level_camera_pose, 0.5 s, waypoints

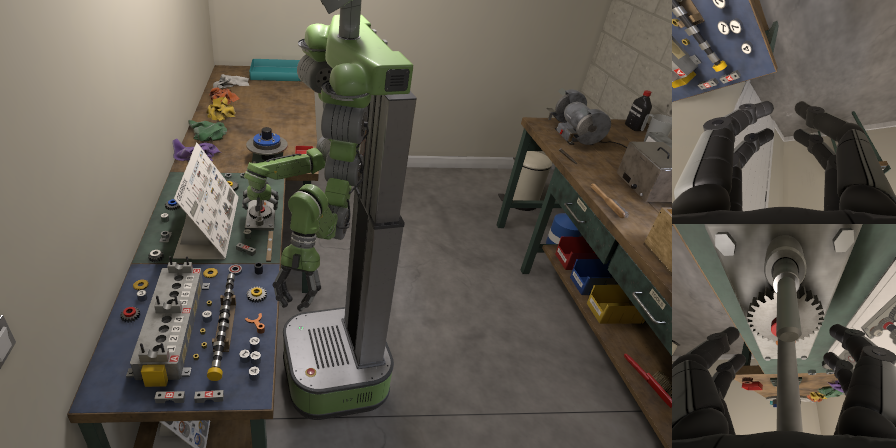R -253 1152 1728, -4 86 52, -100 -1 -6, 101, tips 18 -57 146, 18 59 146, -18 57 146, -18 -57 146. L -61 900 915, -10 93 -36, 96 0 -27, 23, tips 19 19 147, 18 -20 146, -18 -20 147, -18 20 147. Base. Camera 2023, 3 58 81, 100 -5 0
R437788682496586552400499494101t500500500i500500500m500500500r500500500 L485725479490593464596500473023t500500500i500500500m500500500r500500500 B500500500

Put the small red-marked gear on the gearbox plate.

R437787682497586552400499494099i500498500m500501500r500501501 L485725479489593464596501473023i500501500 B500499500
